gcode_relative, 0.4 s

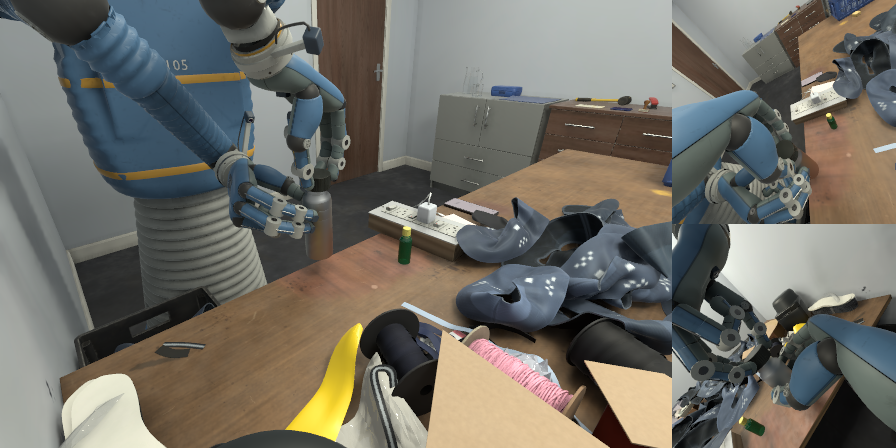R 620 50 139, 77 55 -32, 58 -82 0, 49, tips 26 32 198, 41 108 200, 11 106 199, -19 69 90. L 635 63 224, -4 3 -100, 35 -94 -4, 40, tips 26 -39 198, 42 -104 199, 11 -105 200, -19 -70 90. Camera 1138 -319 429, -68 58 -45, 65 76 -1

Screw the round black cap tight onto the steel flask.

T1 G91 G1 X0.0 Y0.0 Z0.0 A0.0 B0.0 C0.0 S34.1
T2 G91 G1 X-1.6 Y-0.3 Z2.3 A0.0 B-1.3 C0.0 S24.9
T2 M100 (thumb) -0.1 6.0 1.9
T2 M100 (index) -0.1 -2.0 1.1
T2 M100 (middle) 0.4 -2.3 0.9
T2 M100 (ring) 0.0 0.0 -1.1
